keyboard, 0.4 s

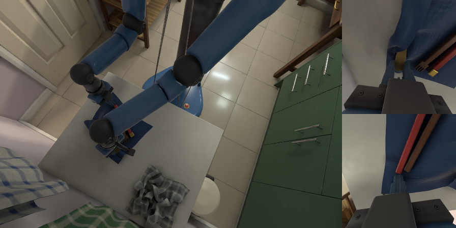R -230 725 274, 18 98 -9, -44 0 -90, 0. L -181 695 54, -7 99 -15, 61 17 77, 23. Base. Camera 1521, 8 95 30, 100 -8 0

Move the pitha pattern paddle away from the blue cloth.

L> d5 f20 w1 i1 e1 x23
